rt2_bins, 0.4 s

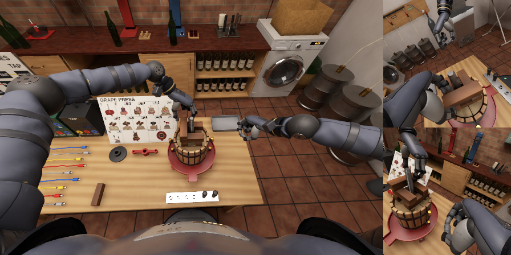R 437 -198 323, -10 38 -92, 97 26 0, 0, tips 18 39 106, 20 51 107, 6 44 68, -10 41 61, -21 40 55. L 517 34 334, -25 5 -97, -4 100 6, 39, tips 15 -20 124, 24 -73 125, 6 -74 126, -10 -41 64, -22 -40 57. Base. Head 0 55. Camera 122 0 832, 57 0 -82, 0 -100 0

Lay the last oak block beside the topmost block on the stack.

0 128 128 128 128 128 128 254 128 128 128 128 128 128 128 128 128 128 128 128 128 128 128 125 159 147 129 128 128 143 128 129 128 128 126 128 128 126 128 128 128 129 128 128 129 128 128 128 128 128
